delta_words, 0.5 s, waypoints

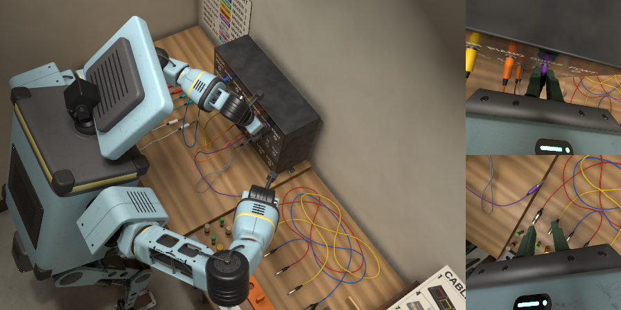R 150 1343 670, 7 93 37, 97 1 -22, 30. L 159 1298 952, 47 83 30, 54 0 -84, 12. Base. Camera 1519, 4 84 54, 100 -5 0

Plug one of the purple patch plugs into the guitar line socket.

R right 0 tipaway 0 L right 1 away 2 tipaway 0 open 17 B500500500
